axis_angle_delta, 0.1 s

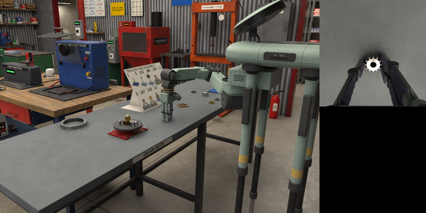R 577 95 863, 0 0 -100, 4 100 0, 38. Base. Camera -277 1337 1379, 57 -77 -29, -81 -59 0

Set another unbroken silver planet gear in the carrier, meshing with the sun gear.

position: -0.1 0.1 1.7; rotation: 0.24 0.51 0.82 0.1; gripper: 2.9
base: 0.0 0.0 0.0
